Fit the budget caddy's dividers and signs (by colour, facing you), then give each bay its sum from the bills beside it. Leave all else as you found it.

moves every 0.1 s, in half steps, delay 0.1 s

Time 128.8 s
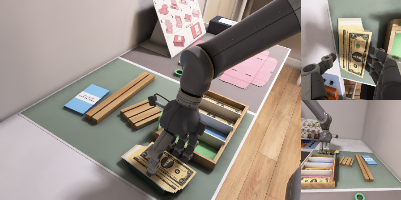C537 R523638363481595476561531573087t500444676i530554678m500554678r470554678e602507345

R487474485
R485468481
R490478488
R497494496
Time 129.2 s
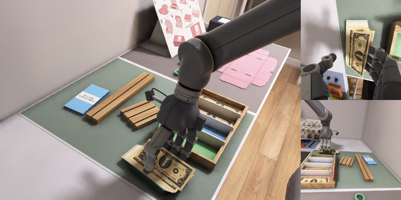C537 R520633360481595476561531573087t500444676i530555678m500554678r470554678e604507342

hold
hold
Rt500514500i500488500m500488500r500489500
R500500500t500517501i500489501m500490501r500489501
Rt500517501i500493502m500490501r500493502
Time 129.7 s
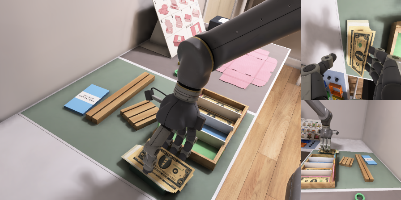C537 R520633360481595476561531573078t500448676i530550678m500550678r470550678e604507342

Rt500516501i500494502m500491501r500494502
Rt500516501i500493502m500490501r500493502
Rt500516500i500491501m500490500r500491501
Rt500516499i500490501m500490500r500490501
